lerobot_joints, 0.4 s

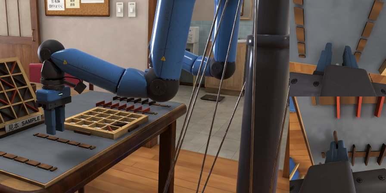R joints 11 -7 114 0 -107 -111, 382 -277 783, 0 -1 -100, 99 16 0, 4. L joints 17 0 109 0 -110 -16, 417 318 802, 0 0 -100, 1 -100 0, 26. Torso joints 652. Base. Camera -249 1004 1120, 46 -86 -23, -88 -47 1
{"right_j1.pos": 11.3, "right_j2.pos": -7.0, "right_j3.pos": 113.7, "right_j4.pos": -0.3, "right_j5.pos": -106.5, "right_j6.pos": -110.6, "right_grip.pos": 4, "left_j1.pos": 16.9, "left_j2.pos": 0.5, "left_j3.pos": 109.2, "left_j4.pos": 0.0, "left_j5.pos": -109.5, "left_j6.pos": -16.5, "left_grip.pos": 28, "t1.pos": 651.7, "forward.pos": 0.0, "left.pos": 0.0, "turn_left.pos": 0.0}

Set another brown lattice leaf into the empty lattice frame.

{"right_j1.pos": -7.8, "right_j2.pos": -8.6, "right_j3.pos": 115.3, "right_j4.pos": -0.2, "right_j5.pos": -106.6, "right_j6.pos": -103.8, "right_grip.pos": 0, "left_j1.pos": 16.9, "left_j2.pos": 0.5, "left_j3.pos": 109.2, "left_j4.pos": 0.0, "left_j5.pos": -109.5, "left_j6.pos": -16.5, "left_grip.pos": 28, "t1.pos": 651.7, "forward.pos": 0.1, "left.pos": -0.1, "turn_left.pos": 0.0}
